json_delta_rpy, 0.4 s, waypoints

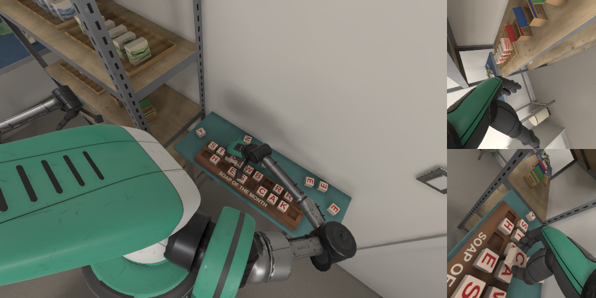R 428 -117 80, 21 -5 -98, 30 95 1, 31, tips 15 23 124, 24 70 125, 7 70 125, -10 43 56, -22 42 50. L 266 546 220, -43 58 -69, -90 -35 27, 96, tips 15 12 123, 21 -106 124, 4 -106 125, -13 -107 122, -28 -104 102. Base. Camera -17 -186 879, 50 14 -85, 35 -94 5

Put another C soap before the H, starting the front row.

{"right": {"position": {"x": -2.8, "y": 99.1, "z": -0.1}, "rotation": {"roll": 0.0, "pitch": 0.1, "yaw": 1.2}, "grip": 0.17, "thumb": {"thumb_x": 0.0, "thumb_y": 15.0, "thumb_z": -3.0}, "index": {"index_x": 0.0, "index_y": -7.0, "index_z": -1.0}, "middle": {"middle_x": -0.3, "middle_y": -7.5, "middle_z": -2.2}, "ring": {"ring_x": -0.1, "ring_y": 0.2, "ring_z": -0.1}, "little": {"little_x": 0.7, "little_y": -0.8, "little_z": 0.7}}, "left": {"position": {"x": 0.0, "y": 0.2, "z": 0.3}}, "base": {"forward": 0.1, "left": 0.0, "turn_left": 0.0}}
